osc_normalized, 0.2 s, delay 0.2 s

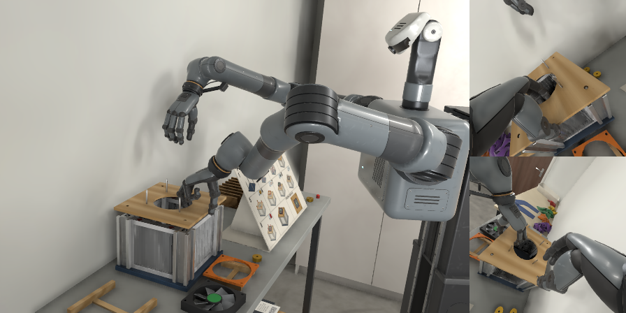R 639 -221 352, 0 0 -100, 50 86 -1, 35, tips 17 21 124, 26 73 125, 6 72 125, -15 72 121. L 574 -54 199, 2 -2 -100, -91 40 -2, 54, tips 17 -12 123, 27 -82 125, 6 -82 125, -14 -43 57. Base. Camera 502 1084 697, -1 -96 -29, -100 0 6

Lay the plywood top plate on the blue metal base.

[0.000, 0.000, 0.000, 0.000, 0.000, 0.000, 0.28, 0.000, 0.000, 0.000, 0.000, 0.000, 0.000, 0.000, 0.000, 0.000, 0.000, 0.000, 0.000, 0.002, -0.001, -0.033, 0.000, 0.000, 0.000, 0.19, 0.000, 0.000, 0.000, 0.000, 0.000, 0.000, 0.000, 0.000, 0.000, 0.000, 0.000, 0.000, 0.000, 0.000, 0.000]
